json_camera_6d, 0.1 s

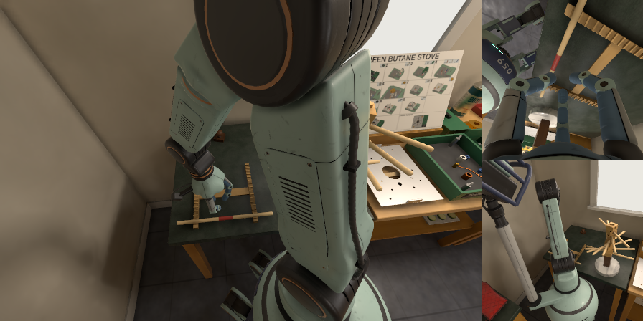R -71 124 641, 18 64 75, -1 -76 65, 25, tips 0 -20 147, 18 11 146, -18 10 146. Base. Head -52 51. Camera 682, 0 -63 -78
{"arm": {"position": [-0.071, 0.124, 0.641], "rotation": [-0.984, 0.118, 0.130, -0.005, -0.761, 0.649], "gripper": 0.025, "thumb": [0.000, -0.020, 0.147], "index": [0.018, 0.011, 0.146], "middle": [-0.018, 0.010, 0.146]}, "base": [0.000, 0.000, 0.000], "head": [-0.907, 0.891]}

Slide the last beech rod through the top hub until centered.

{"arm": {"position": [-0.100, 0.157, 0.659], "rotation": [-0.983, 0.162, 0.085, -0.072, -0.770, 0.635], "gripper": 0.025, "thumb": [0.000, -0.020, 0.147], "index": [0.019, 0.010, 0.147], "middle": [-0.018, 0.010, 0.146]}, "base": [0.000, 0.000, 0.000], "head": [-0.906, 0.891]}
